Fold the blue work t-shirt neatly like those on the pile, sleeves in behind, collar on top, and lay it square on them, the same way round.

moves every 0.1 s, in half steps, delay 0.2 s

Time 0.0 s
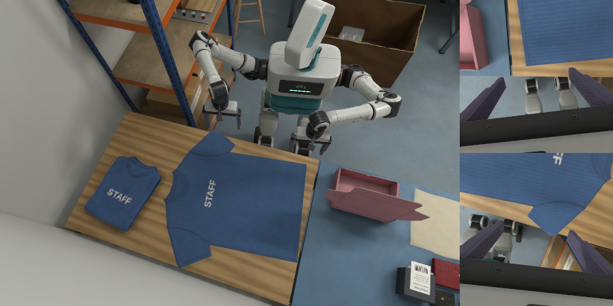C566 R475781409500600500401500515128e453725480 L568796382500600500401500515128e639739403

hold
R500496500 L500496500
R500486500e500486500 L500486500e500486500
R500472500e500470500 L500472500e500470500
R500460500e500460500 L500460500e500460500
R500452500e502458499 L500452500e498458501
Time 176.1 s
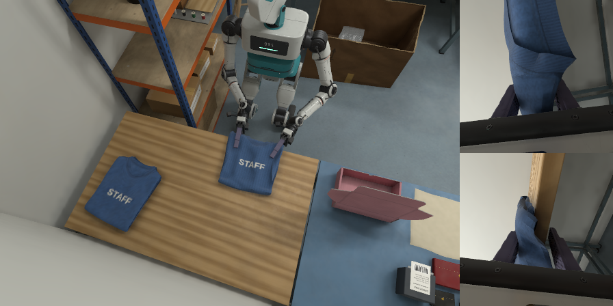C566 R486854412479508402502600508050e476856549 L534854396443508418505600506050e624849506

R500504500 L500504500
hold
R502504503 L502504503
R503506508 L503504508
R505504511 L503504512
R504504514 L504504514
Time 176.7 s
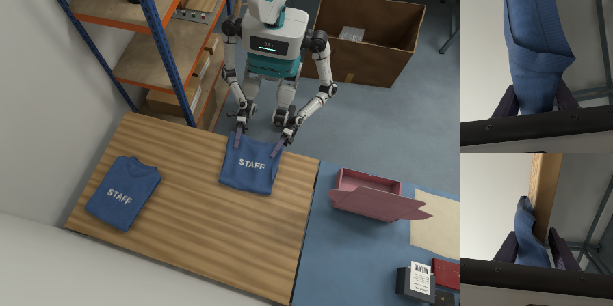C566 R486854412479508402502600508050e476856549 L534854397443508418505600506050e624849506

R505506516 L505504516
R506506517 L505504516
R506506517 L506504517
R507506519 L507506519
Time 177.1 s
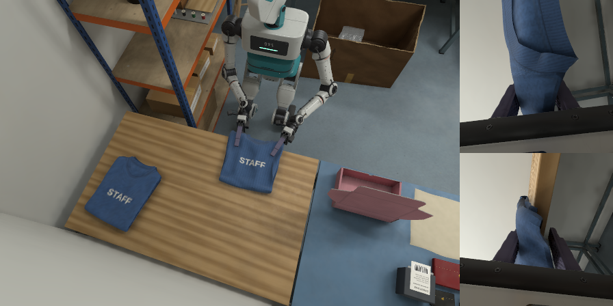C566 R487854415479508402502600508050e476857551 L535854399443508418505600507050e626850509

R505506520 L507506519
R505508520 L506504517
R505508520 L506504517
R505506520 L507506519
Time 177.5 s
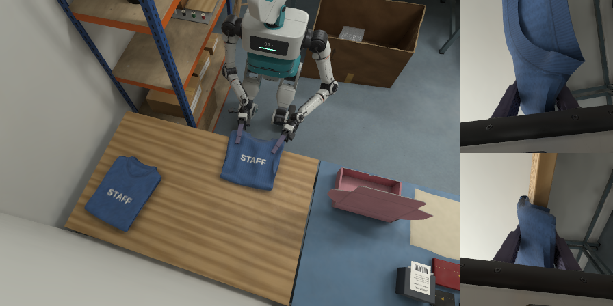C566 R488854419480508402502600508050e477858555 L536854403443508418505600506050e627850512

R504508518 L507506519
R506508517 L506506517
R506508517 L505506516
R505508516 L504506514
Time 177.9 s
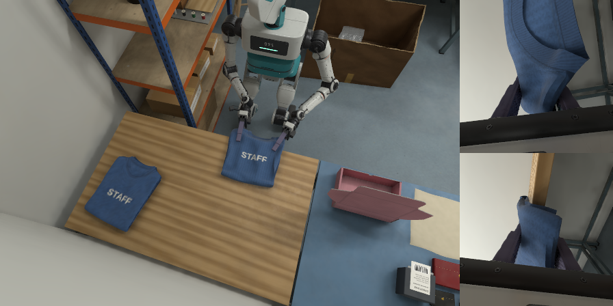C566 R489854423480508402502600508050e478858559 L538854407443508418505600506050e629851516

R504506514 L503506512
R505506511 L504506510
hold
L502504503
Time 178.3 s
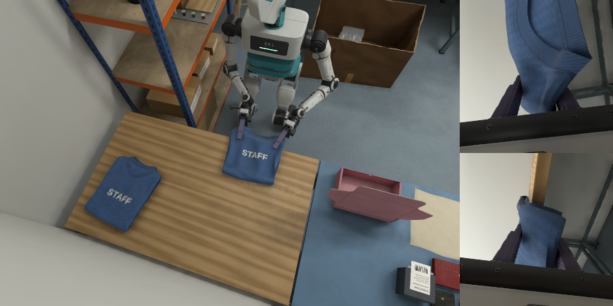C566 R491854426479508402502600507050e478859561 L538854410443508418505600506050e629851519

R501508502
hold
L500506500
hold
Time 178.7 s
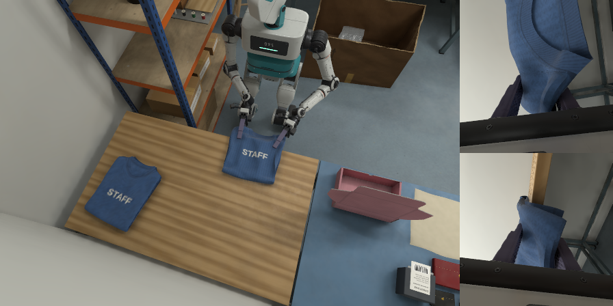C566 R491854427479508402502600507050e478859562 L539854411443508418505600506050e630851520

hold
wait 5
R501506506 L503506505
R505506511504498500500 L505504511504500500500
R506504513 L506502513
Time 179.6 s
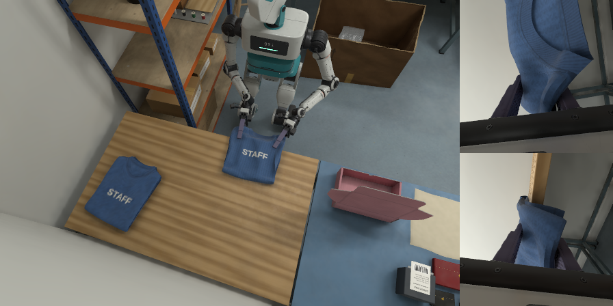C566 R491854427479508402502600507050e478859562 L539854411443508418505600506050e630851520

R504502510503500501490 L504500510502500499490
R501494506 L501494506
R501486502502500499490 L501488502500500500490
R500484500 L500484500
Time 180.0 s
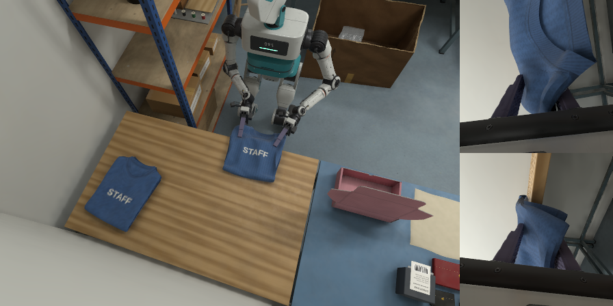C566 R492854429480509402502600509050e478859564 L540854413443509418505600507050e631851521

R499484498500500500490 L499484498500500500490
R499486498498500501490 L499486498500500500490
R500490500500500500490 L500488500500500500490
R500490500500500500490 L498492501500500500490
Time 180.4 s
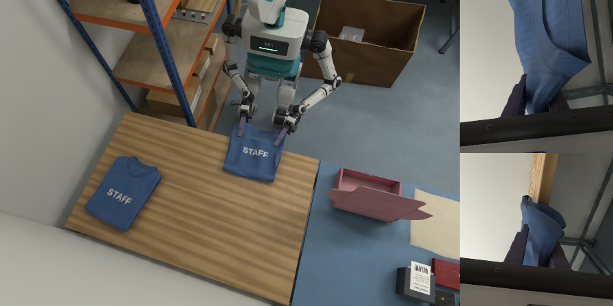C566 R492851429480510402502600510030e478859563 L540851413443509418505600507030e633850520

R500492500500500500490 L498494501500500500490
L500496500500500500490
R500500500500500500490 L502500499500500500494
R500500500500500500490 L500502500500500500494
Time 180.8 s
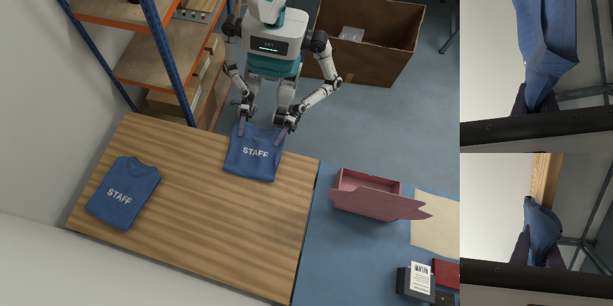C566 R492849429480510402502600510020e477859563 L539849414443509418505600507011e634849519

R500502500500500500494 L500502500502500499495
R500502500500500500494 L500502500502500499495
R500504500500500500495
R500502500500500500495
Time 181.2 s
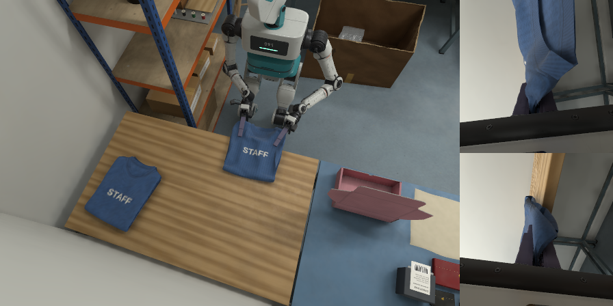C566 R492849429480509402502600509010e477859563 L539849413443509418505600508009e634849518

R500502500502502499495
hold
hold
hold
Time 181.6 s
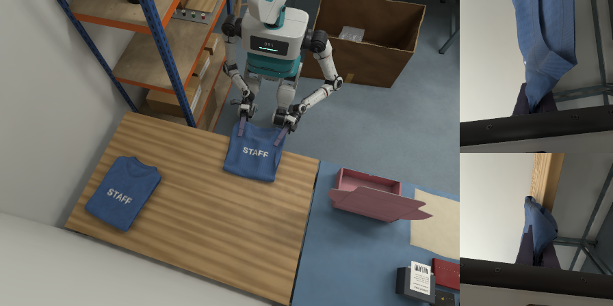C566 R492849429480509403502600509009e478859563 L539849413443509418505600508009e634849518

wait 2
R499482498e488500491 L500482500
R498462497500500500500 L500462496
R499446494 L497446492498502501500
R496440490 L496440493
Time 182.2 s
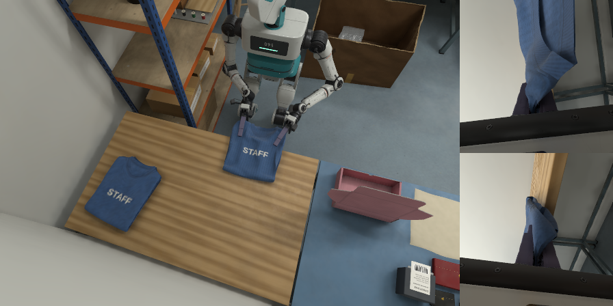C566 R492846429479510403502600509009e477859562 L540847413444510418505600508009e634848517

R494436487497500499500e488492465 L494434490
R493432485e485490460 L493430485497500499500
R489428483 L491430482
R486428478498500501500 L486430478498500501500
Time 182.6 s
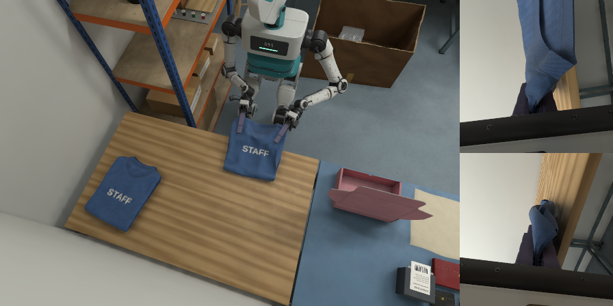C566 R491835427480509403502600509009e475858556 L539835411443509418504600507009e638844509

R481430474 L481430474
R479432471e481478443 L478432472498500501500
R474434466497500499500 L474434466
R467440462 L467440462498500501500
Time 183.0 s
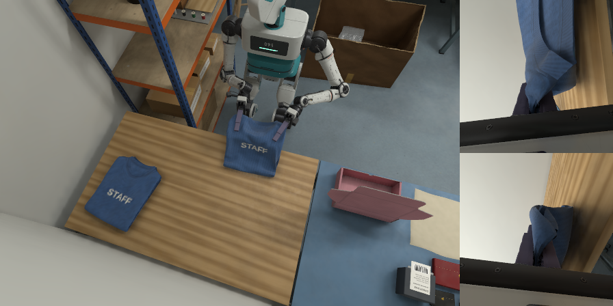C566 R488820422480508402501600508009e473855545 L536819407443508418504600506009e636838497

R460446459 L460446459
R454450456498500501500e467468455 L456452456498500501500
R449458452e463466459 L450458454
R443464451497498499500e464466466 L446464451498502501500
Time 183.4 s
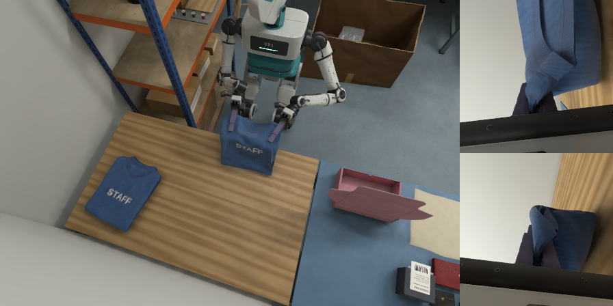C566 R480805413480507402502600507009e469848533 L527805397443506418503600505009e628833484

R439470451e465468470 L440470450
R439478451498500501500e465468475 L439476451497500502500
R437484452e467468478 L437484452
R438490454497500499500e469470481 L438490454
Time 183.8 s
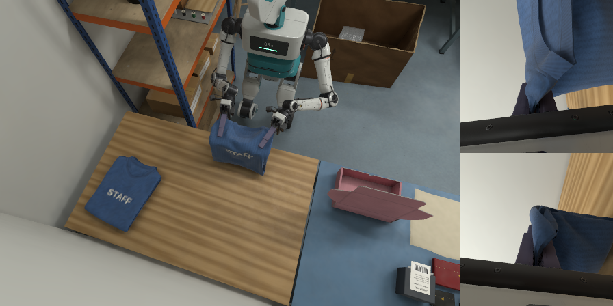C566 R469798403480506402502600506009e461841524 L517798387442506418503600505009e615828473

R441494459 L443494458
R450496465498500501500 L452496464
R471498480 L471498480
R491500494
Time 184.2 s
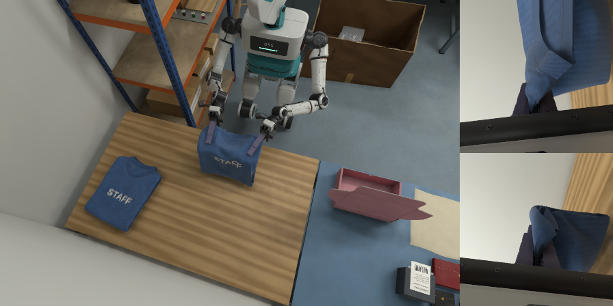C566 R454795391480505402501600504009e455834520 L502795376443504418502600504009e600824468

L501502502498500501500
hold
hold
hold
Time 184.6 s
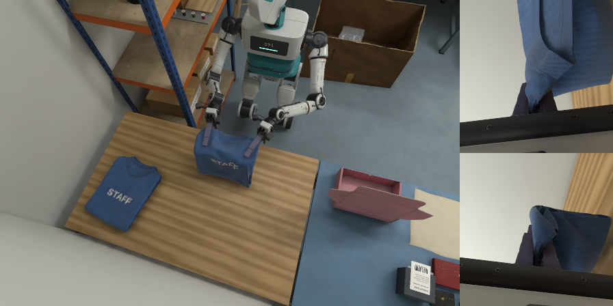C566 R451795390480504402501600504009e453832519 L499795374443504418502600503009e596823467

hold
hold
hold
hold
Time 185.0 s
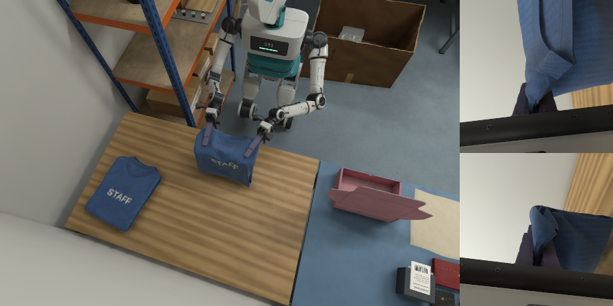C566 R451795390480504402501600504009e453832519 L499795374443504418502600503009e596823467

hold
hold
hold
hold
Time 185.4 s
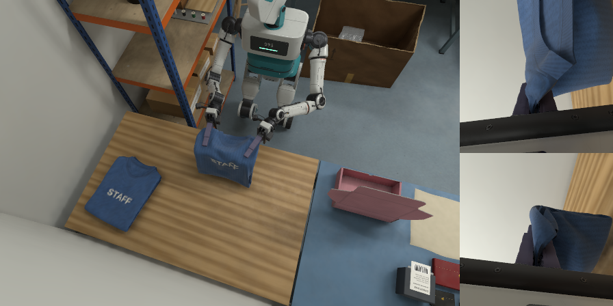C566 R451795390480504402501600504009e453832519 L499795374443504418502600503009e596823467

hold
hold
hold
hold
hold
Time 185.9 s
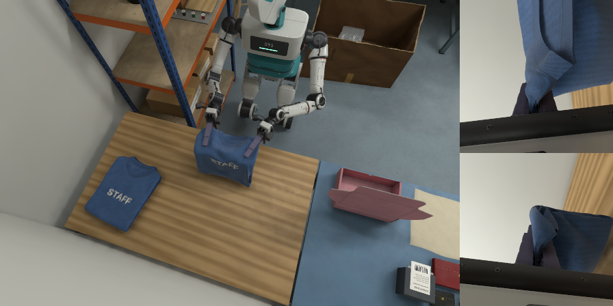C566 R451795390480504402501600504009e453832519 L499795374443504418502600503009e596823467

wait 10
Re522510498
Re542518495
Re546518495
hold
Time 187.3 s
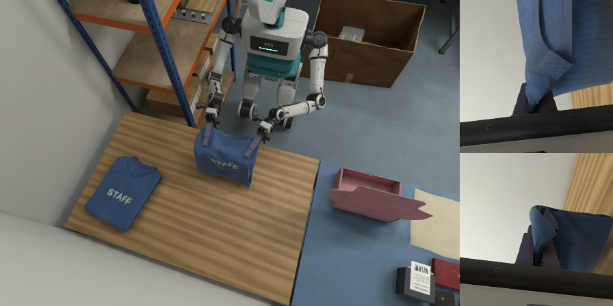C566 R451795390480505402501600504009e455833518 L499795374443504418502600503009e596823467

hold
hold
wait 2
R500492500e507494500 L500492500e498492501
R500476500e507478500 L500476500e498478501
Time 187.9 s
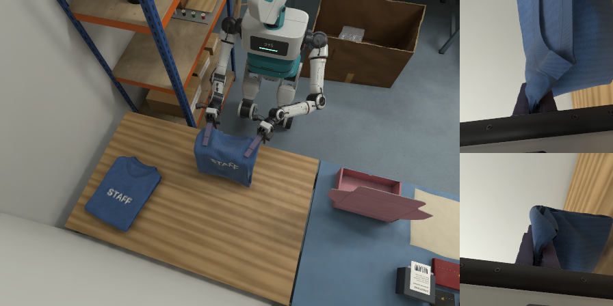C566 R451795390480504402501600504009e461835518 L499795374443504418502600503009e596823467

R500460500e502464499 L500460500e500462500
R498452501e499458498 L500452500e501456497
R500452500e499458498 L500454500e501456497
R500458500e500460500 L501460502e500462500
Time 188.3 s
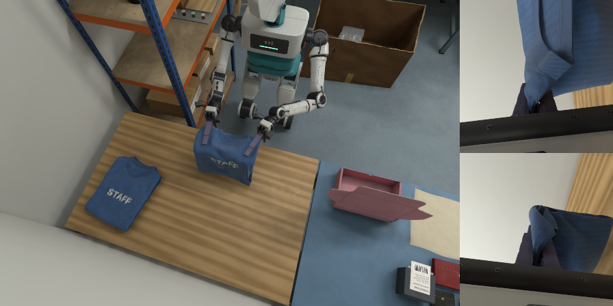C566 R451790389480504402501600504009e462830517 L499790374443504418502600503009e596818467

R500474500e501468506 L501472502e500468504
R498490501 L500488500e500484504
hold
hold
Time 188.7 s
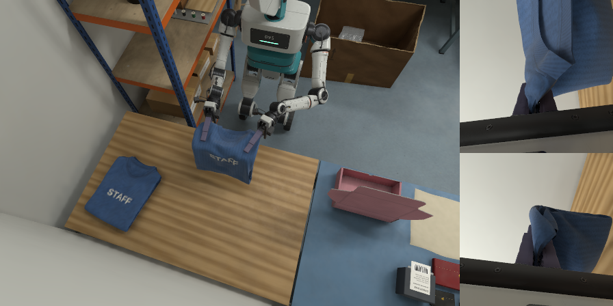C566 R452782389480504402501600504009e462822517 L499781374443504418502600503009e596809467

hold
hold
hold
B505500500
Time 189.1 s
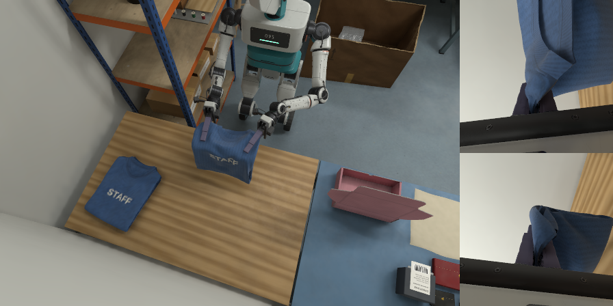C566 R451782390480504402501600504009e462821518 L499782374443504418502600503009e596809467

B514500500
B524500500
R501504497 B534500500
B542500500
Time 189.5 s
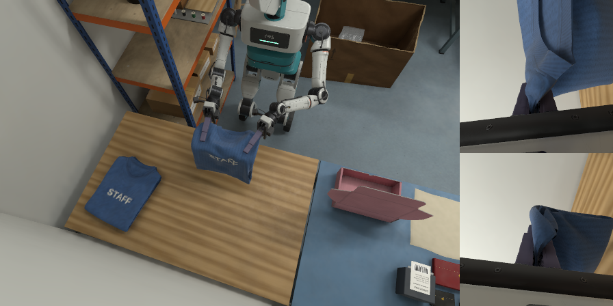C566 R451781388480504402501600504009e461821515 L499781372443504418502600503009e595809465

B549500500
B555500500
R499500498 B561500500
B564500500
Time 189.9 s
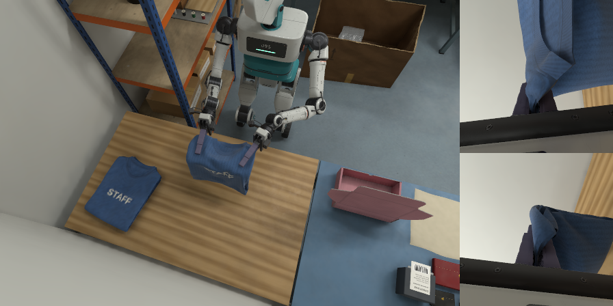C566 R445782370480504402501600504009e456821498 L493781355443504418502600503009e589809448

B566500501
B567500501
B566500500
B564500500
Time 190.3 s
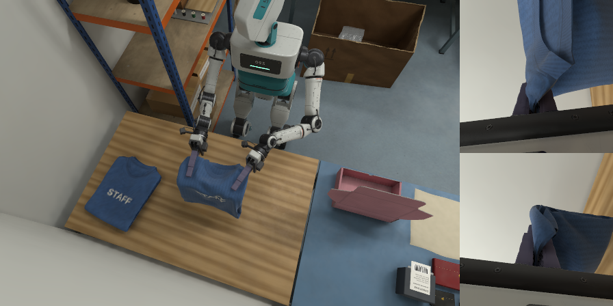C566 R437782343480504402501600504009e447821471 L485781328443504418502600503009e581809421

B560500500
B554500500
B548500500
B541500500
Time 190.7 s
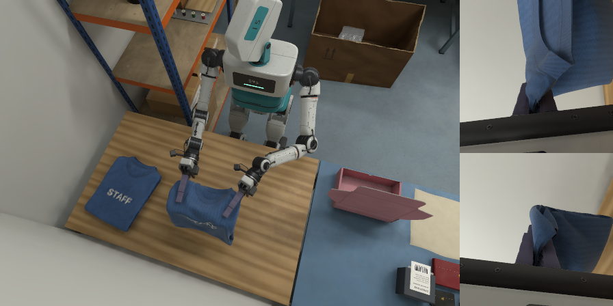C566 R428782316480504402501600504009e438821444 L476782301443504418502600503009e572809394

B533500500
B523500500
B513500500
hold
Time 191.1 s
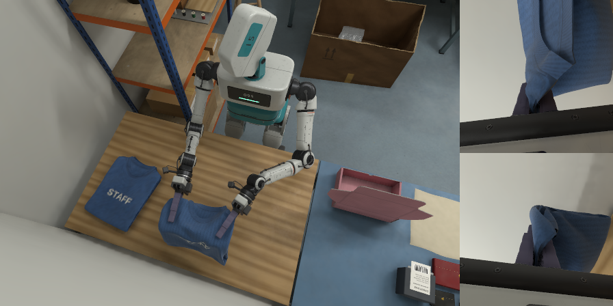C566 R423782298480505402501600504009e433821426 L471782283443504418502600503009e567809376

B500500499
B500500498
B501500496
B502500494
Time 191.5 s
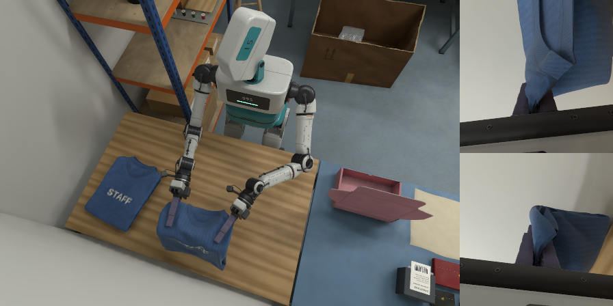C566 R421782295480504402501600504009e432821423 L469781280443504418502600503009e566809373

B503500493
L500500500 B503500491
B502500490
B502500489
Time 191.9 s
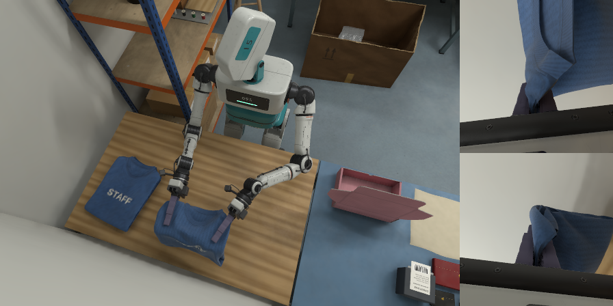C566 R418782296478504402501600504009e431821424 L466781280441504419502600503009e564809372

B503500488
B504500486
B503500485
B503500485
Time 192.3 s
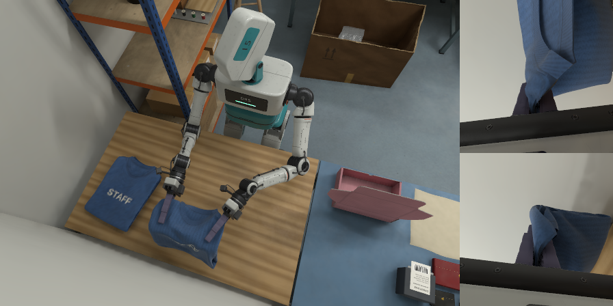C566 R412782298475504403501600504009e429821426 L459781281439504421502600503009e560809369

B504500484
B504500484
B504500483
B504500483
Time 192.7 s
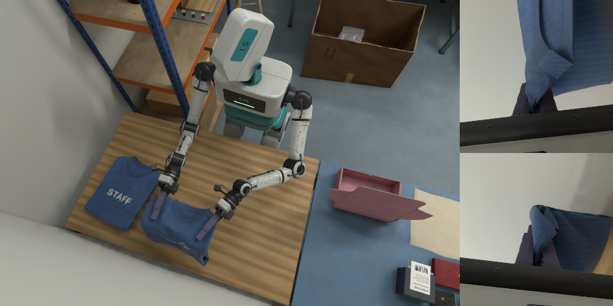C566 R404782302471504405501600504009e426821428 L450781282435504424502600503009e555809365

B504500483
B503500483
B503500483
B504500483
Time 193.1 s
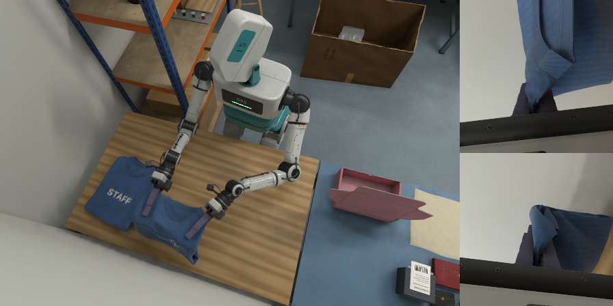C566 R395782306466504406501600504009e424821431 L440782284431504428502600503009e549809362

B504500484
B504500484
B503500485
B503500486
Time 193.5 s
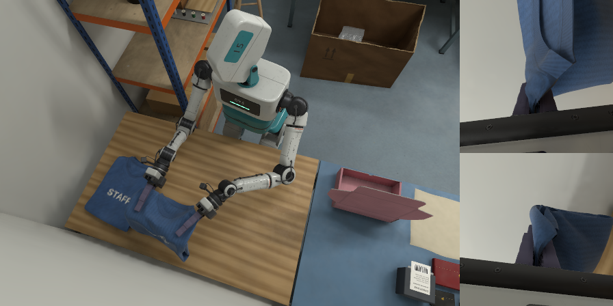C566 R386782311461504408502600504009e421821435 L430782287428504431503600503009e543809359

B503500487
B503500488
B502500489
B502500491
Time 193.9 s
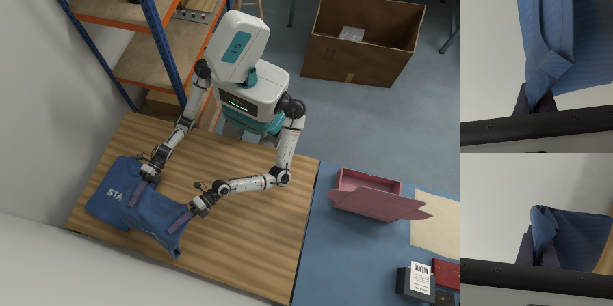C566 R379782316457504410502600504009e420821437 L421782289425504434503600503009e537809356

B502500492
B502500493
B501500495
B501500497
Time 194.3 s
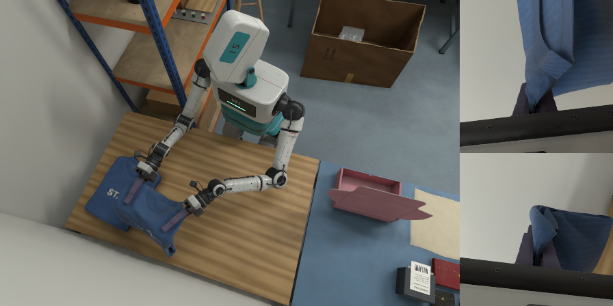C566 R374782319454504411502600504009e418821439 L416782291423504437503600503009e534809355

hold
hold
hold
hold
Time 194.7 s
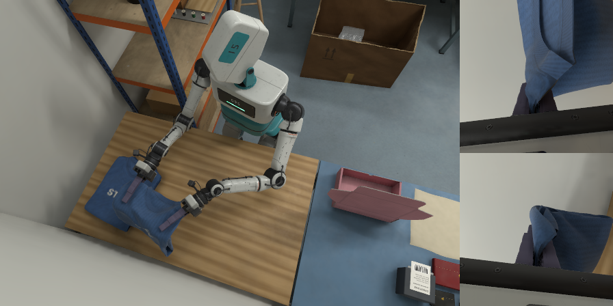C566 R372782320453504412502600504009e418821440 L414782292422504438503600502009e532809354

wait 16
R502494499e514502492
R503488498498500501500e533504482
R503486498e555506471
R500492500498500501500e569506467
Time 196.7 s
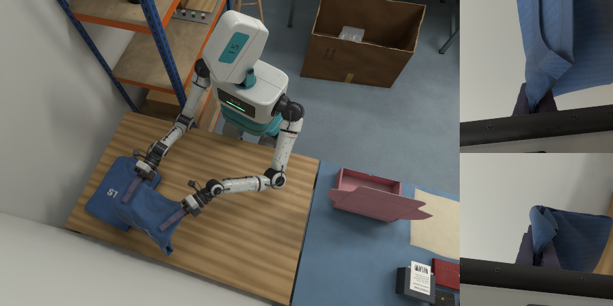C566 R372781320453504412502600504009e419821439 L414782292422504438503600502009e532809354

R498502501e573502466
R498512501502502499500e567500472
R499516503e549498481
Re527498490
